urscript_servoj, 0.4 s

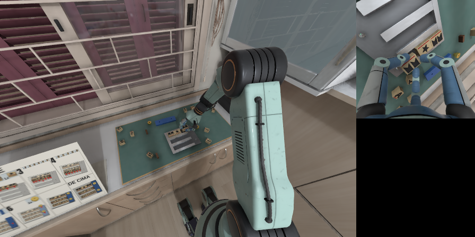R joints 19 29 106 46 48 -87, 460 -43 66, 12 47 -87, 82 44 35, 29, tips 0 -23 147, 17 10 145, -22 13 146. Torso joints 188. Base. Camera 49 179 685, 60 -26 -75, -40 -92 0
servoj([0.3385, 0.5121, 1.8482, 0.8107, 0.8366, -1.5254])
rq_move(203)
set_thumb([0.000, -0.023, 0.147])
set_index([0.017, 0.010, 0.145])
set_middle([-0.022, 0.013, 0.146])
set_torso([0.188])
set_base([0.000, 0.000, 0.0000])

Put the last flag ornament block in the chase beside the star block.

servoj([0.3246, 0.5118, 1.8768, 0.8450, 0.7976, -1.5603])
rq_move(230)
set_thumb([0.000, -0.019, 0.145])
set_index([0.017, 0.009, 0.145])
set_middle([-0.018, 0.009, 0.145])
